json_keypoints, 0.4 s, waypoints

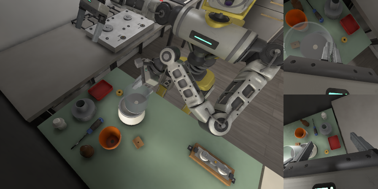R 391 -381 388, 60 -4 -80, -6 -100 1, 110. L 368 -130 233, 40 -41 -82, -71 -70 0, 6. Base. Camera 635 101 696, -45 -32 -83, -65 76 6
{"right": {"points": [318.6, -375.8, 483.7, 394.9, -316.0, 387.7, 386.8, -445.7, 388.4]}, "left": {"points": [319.8, -81.0, 331.5, 358.7, -138.9, 233.0, 377.2, -120.6, 232.9]}, "base": [0.0, 0.0, 0.000]}

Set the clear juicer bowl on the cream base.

{"right": {"points": [318.1, -376.6, 483.3, 394.5, -316.6, 387.4, 386.5, -446.3, 388.0]}, "left": {"points": [321.5, -114.9, 323.5, 367.8, -166.5, 225.0, 380.8, -150.7, 224.9]}, "base": [-0.7, 0.0, 0.000]}
